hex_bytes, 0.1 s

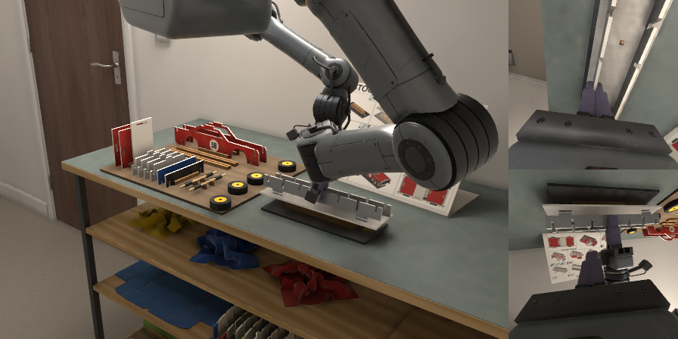R 183 429 1092, 28 56 78, -94 0 34, 0. L 158 531 1194, -11 99 -13, 61 17 78, 4. Base. Camera 610, 0 37 93, 100 0 0

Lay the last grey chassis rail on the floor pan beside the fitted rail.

800800800800800800FEB800806827800800800FF4800800800
